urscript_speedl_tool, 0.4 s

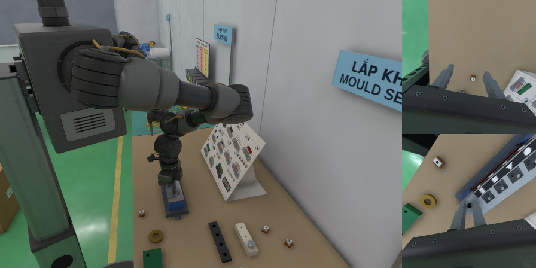R -114 638 730, 0 100 0, 28 0 96, 17. L -217 585 1138, 0 100 0, 97 0 25, 68. Base. Camera 728, 0 46 89, 100 0 0

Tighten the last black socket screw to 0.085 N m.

speedl(in_tool([0.001, 0.001, -0.002, 0.00, 0.00, -0.52]), a=5) # right
rq_move(216) # right
speedl(in_tool([0.000, 0.000, 0.000, 0.00, 0.00, 0.00]), a=5) # left
rq_move(97) # left
set_base([0.000, 0.000, 0.000])
